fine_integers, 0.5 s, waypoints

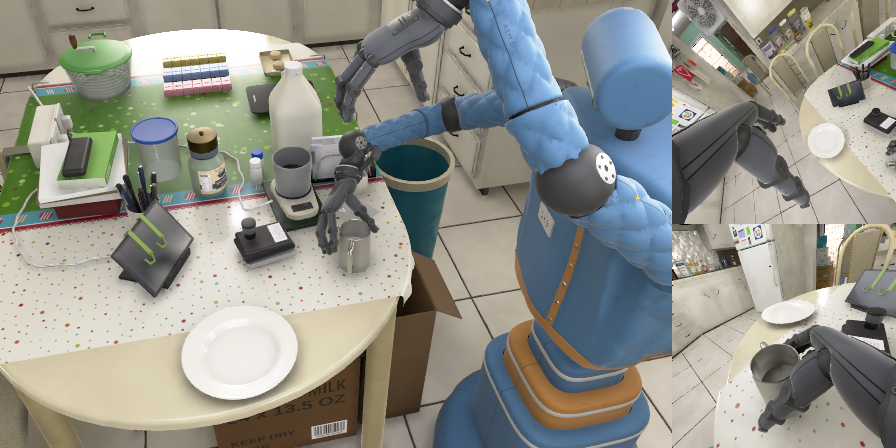R 497 -243 69, -26 66 -71, 93 36 0, 96, tips 17 -13 122, 29 106 123, 6 107 125, -18 107 121. L 524 2 570, 0 0 -100, -100 0 0, 96, tips 17 13 122, 29 -106 123, 6 -107 125, -18 -107 121. Camera 766 751 1025, -17 -73 -66, -98 22 0
49665,-24313,6945,-13744,-20071,-5709,9600,1684,-1273,12193,2906,10598,12349,560,10701,12461,-1797,10681,12108,52386,232,56966,-22197,22193,-17,9600,1688,1264,12196,2906,-10597,12349,560,-10690,12459,-1799,-10701,12100

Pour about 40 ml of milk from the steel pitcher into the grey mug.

49265,-23356,5910,-13743,-20078,-5718,9600,1684,-873,12293,2906,10198,12449,560,10201,12461,-1797,10181,12108,52399,204,56960,-22193,22193,-20,9600,1688,1264,12196,2906,-10597,12349,560,-10690,12459,-1799,-10701,12100
